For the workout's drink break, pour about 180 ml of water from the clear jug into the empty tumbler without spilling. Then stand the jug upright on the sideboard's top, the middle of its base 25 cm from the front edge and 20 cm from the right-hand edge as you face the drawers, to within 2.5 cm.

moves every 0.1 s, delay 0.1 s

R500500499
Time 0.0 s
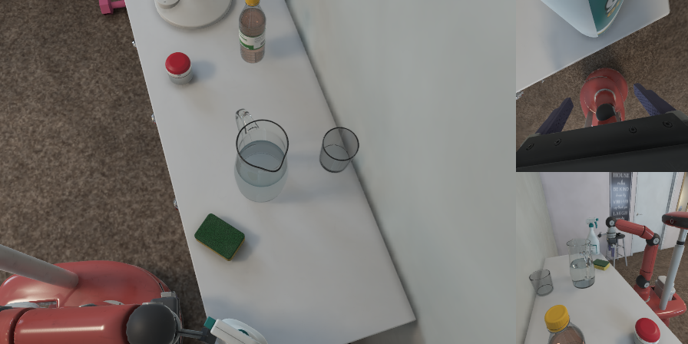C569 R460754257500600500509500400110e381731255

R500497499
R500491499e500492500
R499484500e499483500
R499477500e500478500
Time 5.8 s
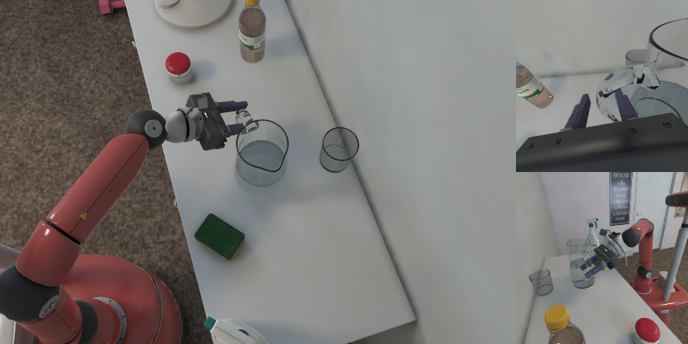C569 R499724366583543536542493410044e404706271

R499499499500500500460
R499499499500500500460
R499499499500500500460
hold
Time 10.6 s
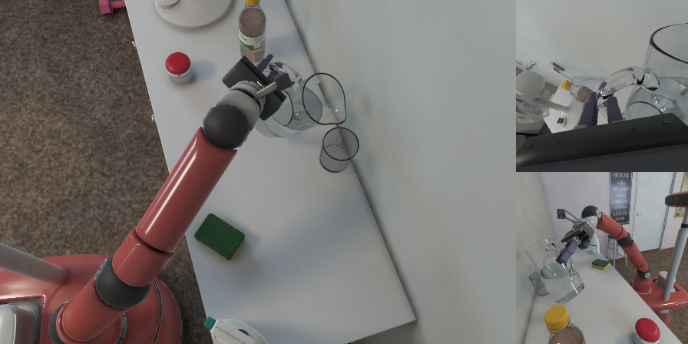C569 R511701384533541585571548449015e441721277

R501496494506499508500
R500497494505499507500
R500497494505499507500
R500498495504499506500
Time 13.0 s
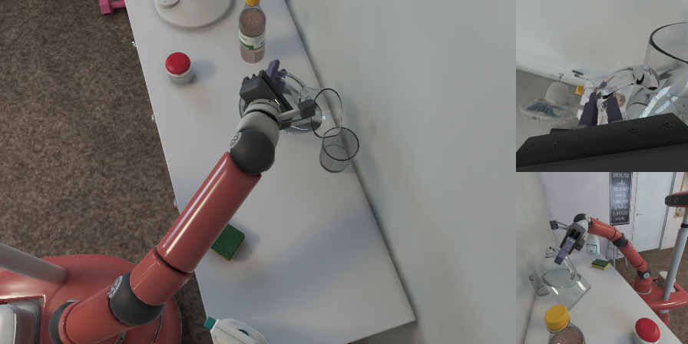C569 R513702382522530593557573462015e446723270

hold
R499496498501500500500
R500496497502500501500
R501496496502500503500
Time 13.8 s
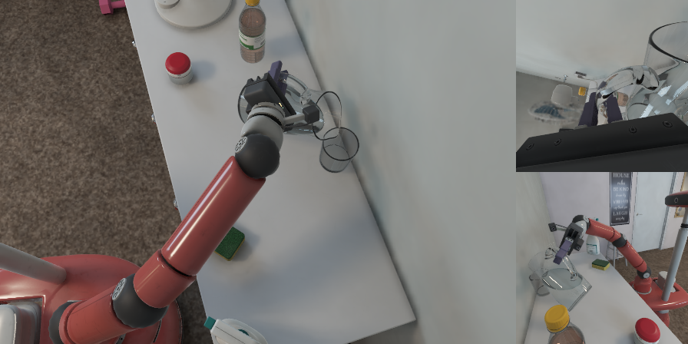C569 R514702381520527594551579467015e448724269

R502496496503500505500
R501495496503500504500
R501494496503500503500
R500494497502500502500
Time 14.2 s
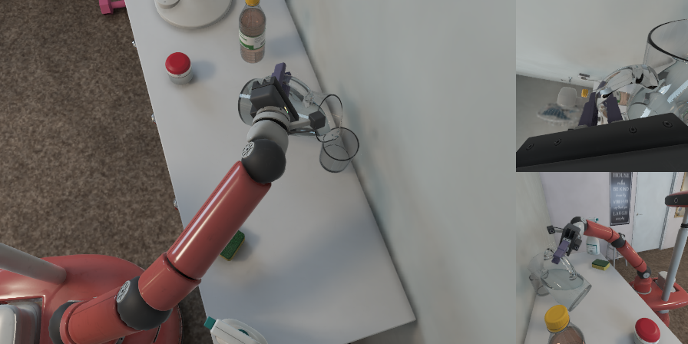C569 R516702380518524595546584470015e449725268

R500495497501500502500
R499495497
hold
R499495497501500500500
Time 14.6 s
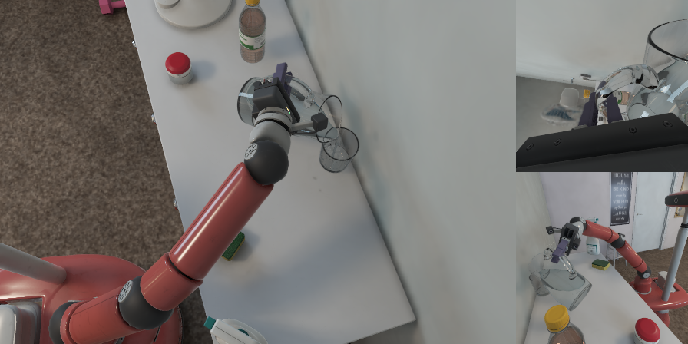C569 R516701380517524596544585471015e450726268

hold
R499496498501500501500
R498495498
R498495498
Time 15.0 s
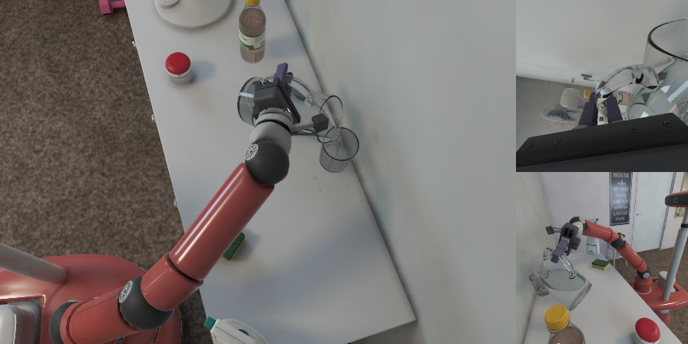C569 R516701380517523596543585471015e450726268

R499495497501500500500
hold
R499496498501500501500
R498495498
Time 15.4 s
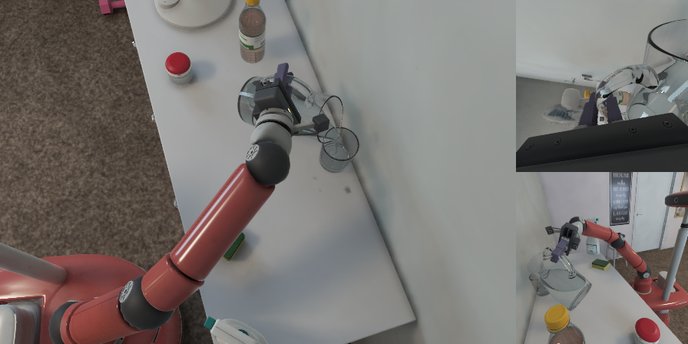C569 R517701380517523596543586472015e450726268

hold
hold
hold
hold
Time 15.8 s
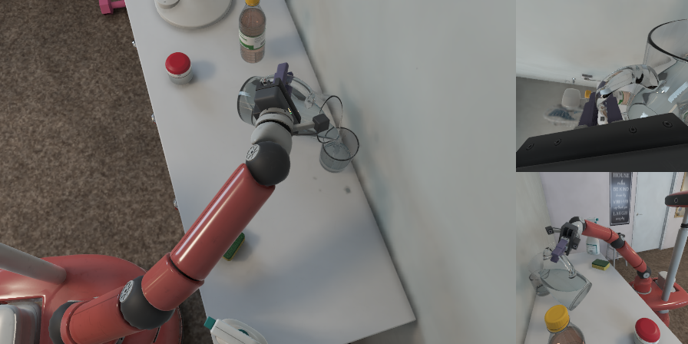C569 R517701380517523596543586472015e450726268

hold
hold
hold
hold
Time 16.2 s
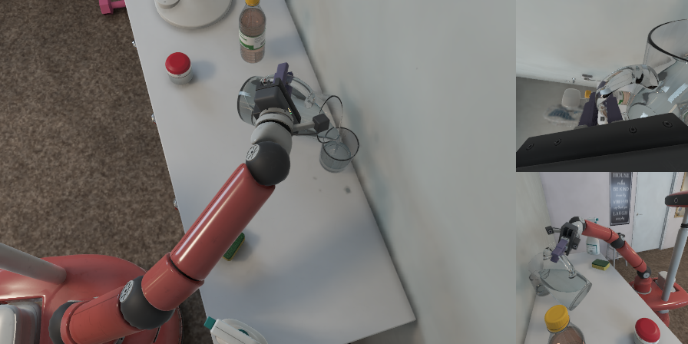C569 R517701380517523596543586472015e450726268

R499495497501500501500
R500494497502500502500
R500494497
R499494497502500501500
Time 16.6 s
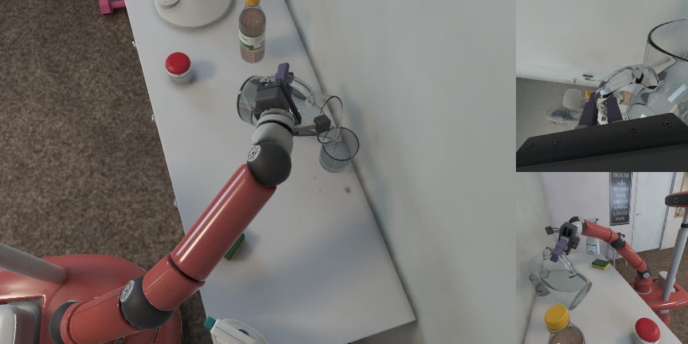C569 R517700379517522596541587473015e451727269

R499494497
R500494497501500501500
hold
R499495498501500501500
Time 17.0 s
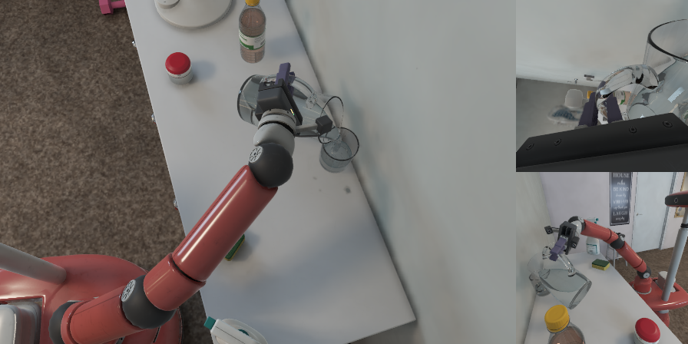C569 R518699379516522596540588473015e451727269

hold
hold
hold
R498496498
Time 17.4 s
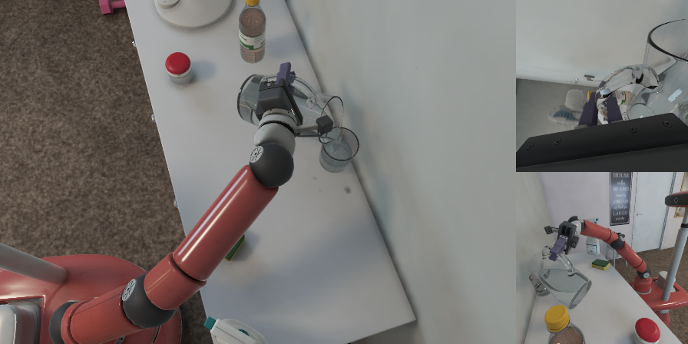C569 R518699379516522596540588474015e451727269

hold
hold
hold
R498496498
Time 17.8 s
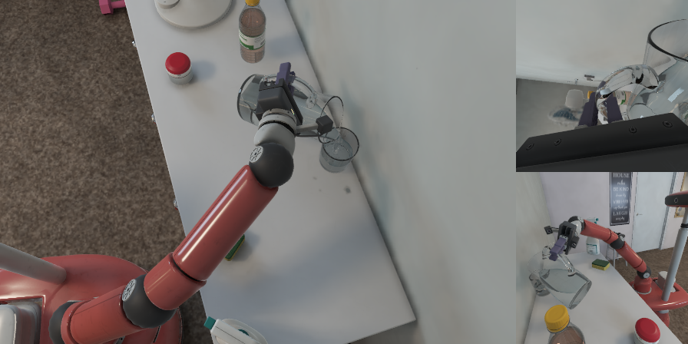C569 R518699379516522596540588474015e451727269

hold
hold
R499495498
hold
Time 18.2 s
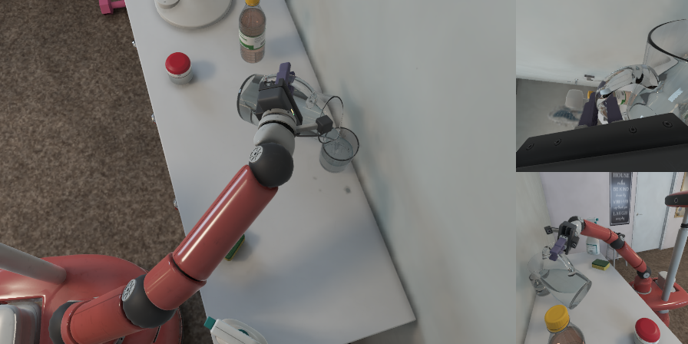C569 R518699379516522596540588474015e451727269

hold
hold
R498496497501500501500
hold
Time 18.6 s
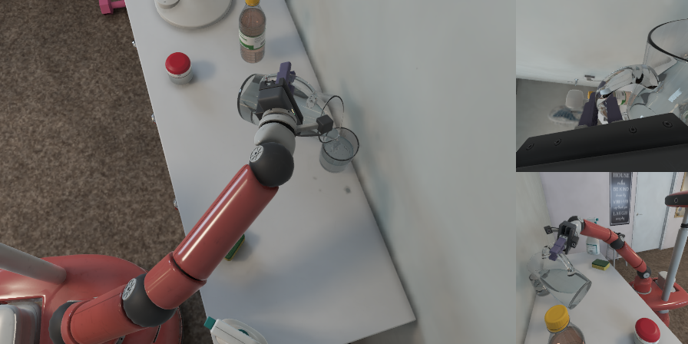C569 R518699379516521596539588474015e451727269

hold
hold
hold
hold
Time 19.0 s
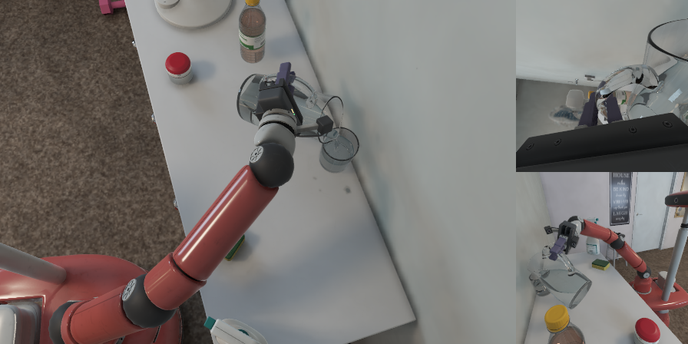C569 R518699379516521596539588474015e451727269

hold
hold
hold
R498497498
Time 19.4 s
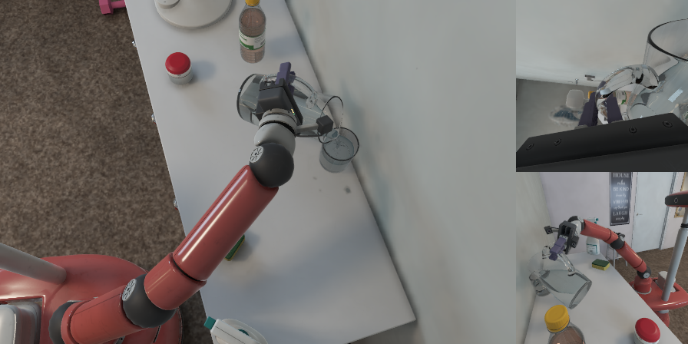C569 R518699379516521596539588474015e451727269

R496500500499500497500
R493503501497500494500
R490503503494500490500
R488500503492500488500
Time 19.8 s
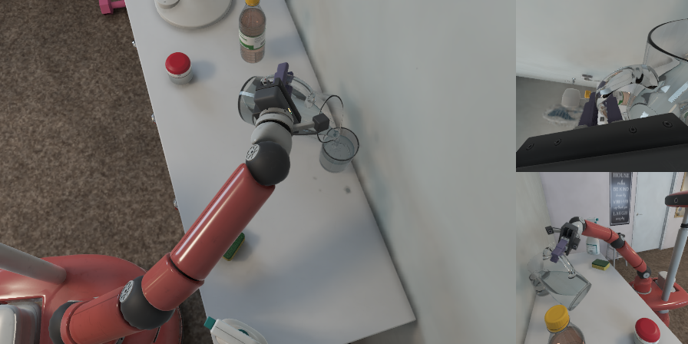C569 R516701380518525595547583470015e449725268

R487498504491500486500
R487496503491500485500
R489495499490501484500
R490494494490501483500
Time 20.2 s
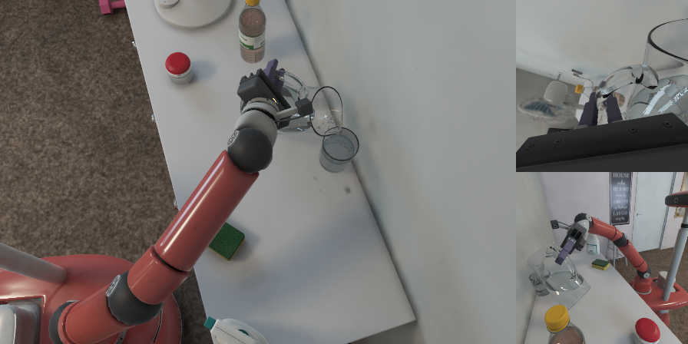C569 R511702382525533591562567459015e444721271

R490496489489501483500
R490497486489502483500
R490499484489502483500
R490501482489503482500
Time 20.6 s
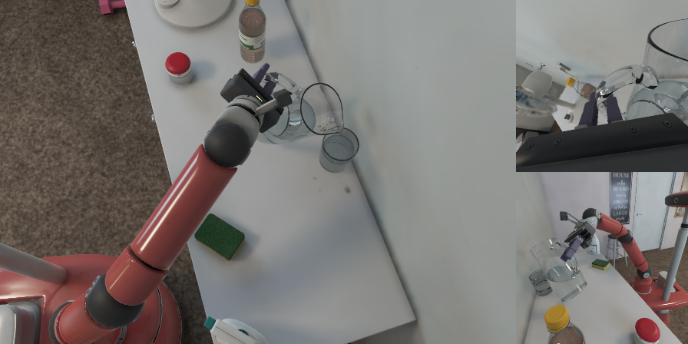C569 R508702378535539585574544449015e435716268

R492504478488503483500
R493506474487504483500
R496507468487504483500
R498506462487505484500
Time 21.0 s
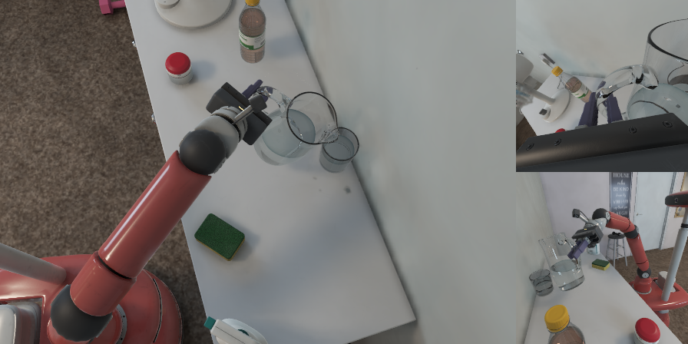C569 R505706369548543576578519440015e421710262

R504505454488506485500
R507504449489507486500
R513505445490508489500e451492517
R516506442490509491500e454495529
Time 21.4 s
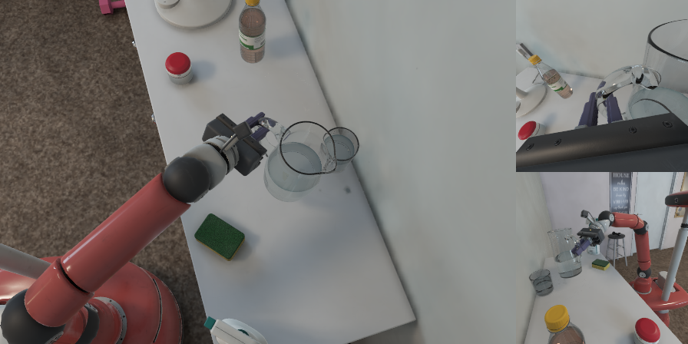C569 R509709350561543566573502432015e403705262

R517508442492508492500e464498527
R516511444493508493500e476500518
R515516452494507494500e486501510
R511519464495505495500e492500505
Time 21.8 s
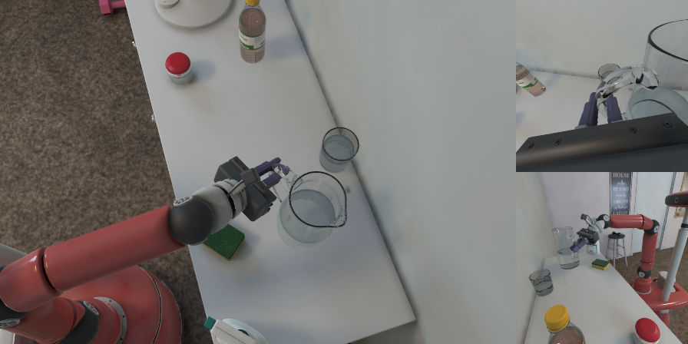C569 R516715330569543558566495425015e394705269

R505517478495503496500e495500503
R501514488e497500502
R499508495e498500502
R499503497e499500502
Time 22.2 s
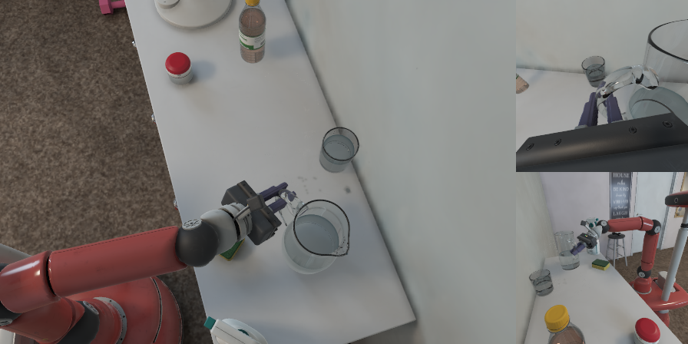C569 R518723323572543554563493423015e391705270

R499499497
R498498498496500496500
hold
hold
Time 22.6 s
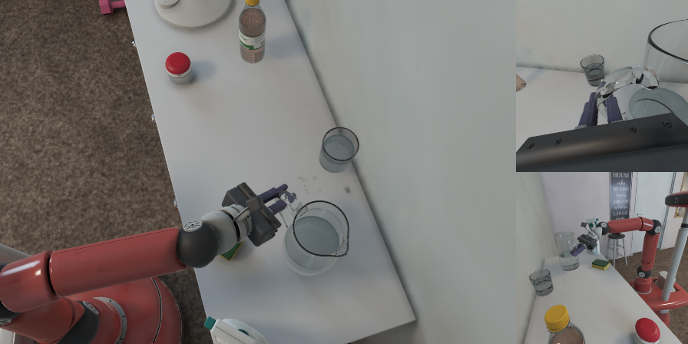C569 R518724323573543554563491423015e391705270

R499499498497500499529
hold
hold
hold
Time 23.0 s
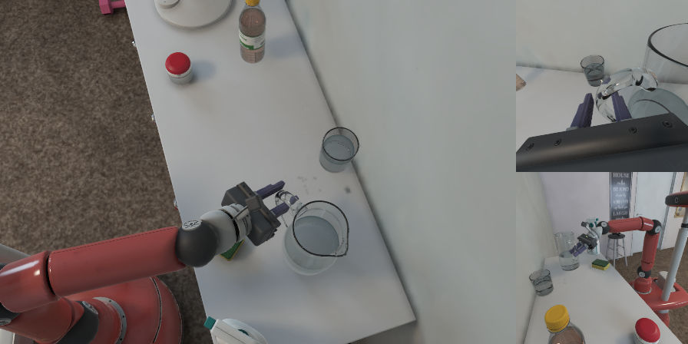C569 R518723322573543553563490423044e391705270

hold
hold
Re500500497
hold
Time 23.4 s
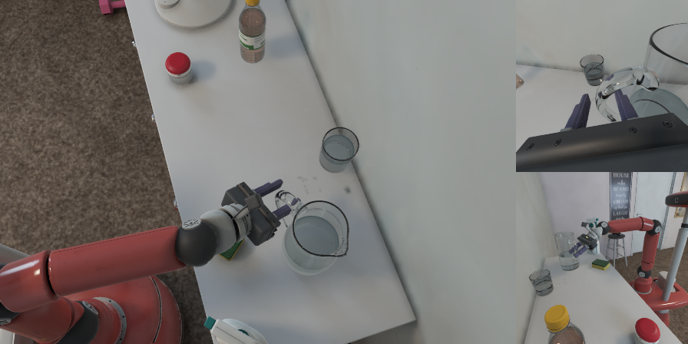C569 R519724322573543553563489423044e391705270

R498499498e499499496
R494499495e494500499
R488498491
R480495483
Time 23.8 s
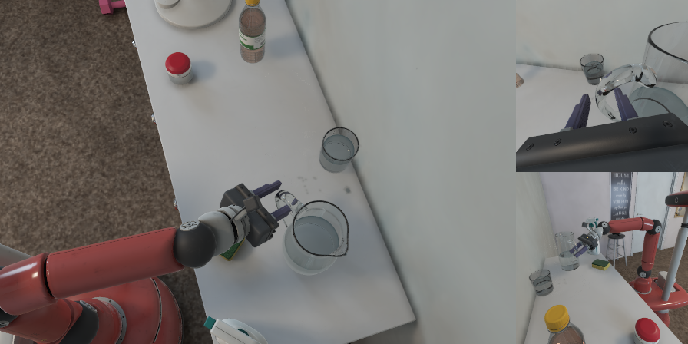C569 R516724321573544553563489423044e389705270

R473493477
R470493475
R473494478
R480495483501500500500
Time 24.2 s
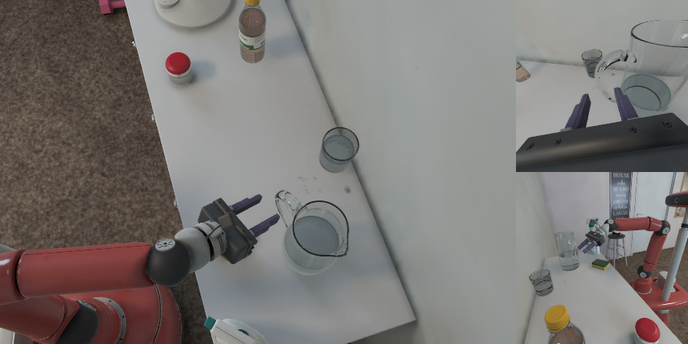C569 R506722313573543553563489423044e379706274

R487497489
R494499494500500500500
hold
hold
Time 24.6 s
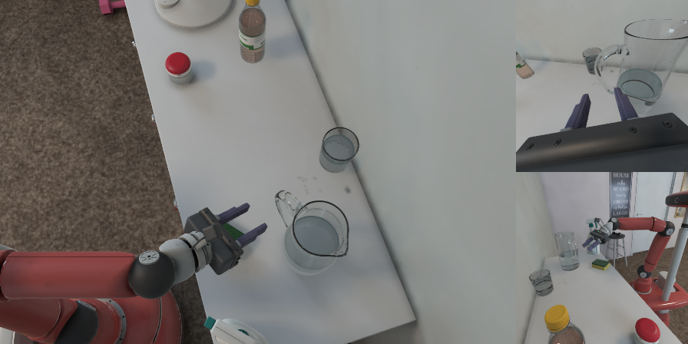C569 R502721309573543553563489423044e373707276

hold
hold
hold
R502500500
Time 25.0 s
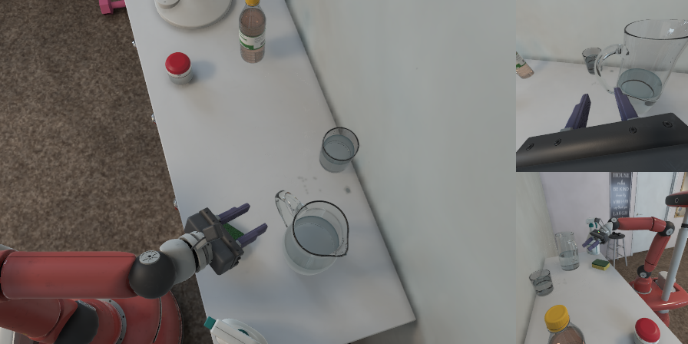C569 R502721309573543553563489423044e373707276

hold
hold
hold
hold
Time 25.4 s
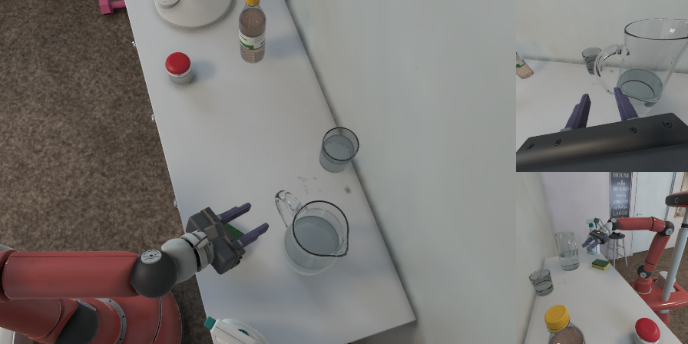C569 R502721309573543553563489423044e373707276

hold
hold
hold
hold
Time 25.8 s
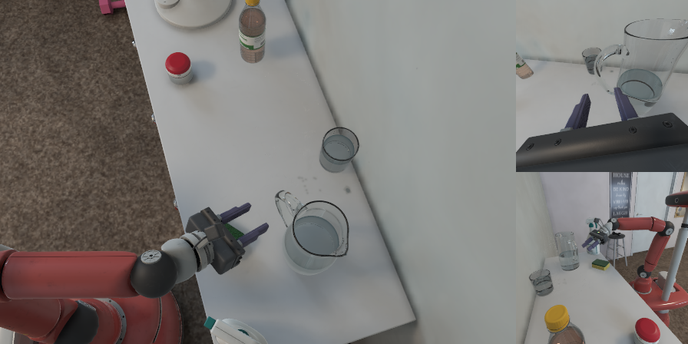C569 R502721309573543553563489423044e373707275

hold
hold
hold
hold
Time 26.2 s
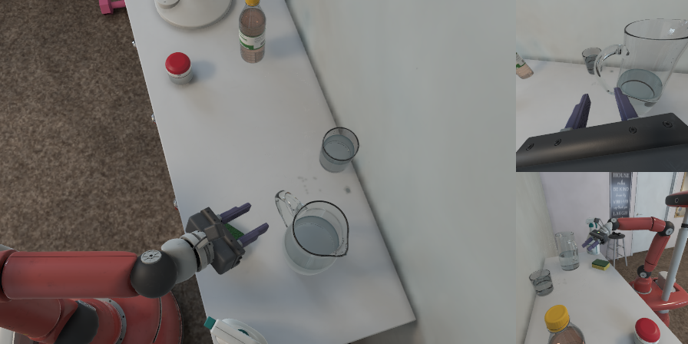C569 R502721309573543553563489423044e373707276

hold
hold
hold
hold
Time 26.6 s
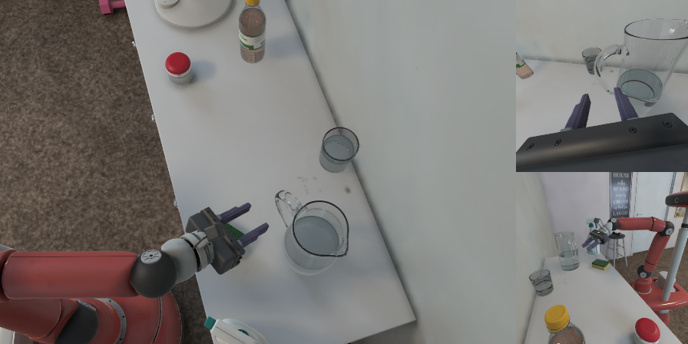C569 R502721309573543553563489423044e373707276

done
